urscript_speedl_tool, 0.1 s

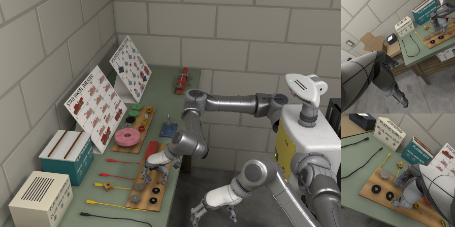R -64 1007 1086, 0 100 0, -97 0 24, 39, tips 14 23 134, 26 79 135, 7 78 135, -11 44 71. L 135 882 780, 0 100 0, 100 0 2, 104, tips 9 10 133, 25 -112 135, 7 -113 135, -11 -113 131. Base. Camera 1083, 0 53 85, 100 0 0

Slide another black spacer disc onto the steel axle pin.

speedl(in_tool([-0.007, -0.006, 0.097, -0.06, 0.01, 0.00]), a=5) # right
rq_move(158) # right
set_thumb([0.000, 0.000, 0.000]) # right
set_index([0.000, 0.000, 0.000]) # right
set_middle([0.000, 0.000, 0.000]) # right
set_ring([0.000, 0.000, 0.000]) # right
speedl(in_tool([0.000, 0.000, 0.000, 0.00, 0.00, 0.00]), a=5) # left
rq_move(0) # left
set_thumb([0.000, 0.000, 0.000]) # left
set_index([0.000, 0.000, 0.000]) # left
set_middle([0.000, 0.000, 0.000]) # left
set_ring([0.000, 0.000, 0.000]) # left
set_base([0.000, 0.000, 0.00])
